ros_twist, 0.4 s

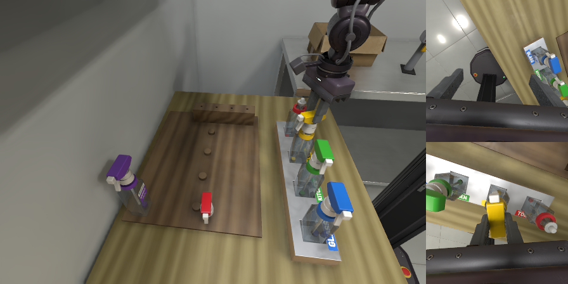R 215 -394 212, -1 0 -100, -53 -85 0, 24. L 441 -51 385, 0 0 -100, 0 -100 0, 110. Base. Camera 723 -284 562, -52 -49 -70, -67 74 -2

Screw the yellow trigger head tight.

right_twist: {linear: {x: -0.001, y: 0.001, z: 0.001}, angular: {x: 0.01, y: 0.00, z: -1.97}}
right_gripper: {position: 0.000}
left_twist: {linear: {x: 0.000, y: -0.001, z: 0.000}, angular: {x: 0.00, y: 0.00, z: 0.00}}
left_gripper: {position: 0.110}
cmd_vel: {linear: {x: 0.000, y: 0.000}, angular: {z: 0.000}}
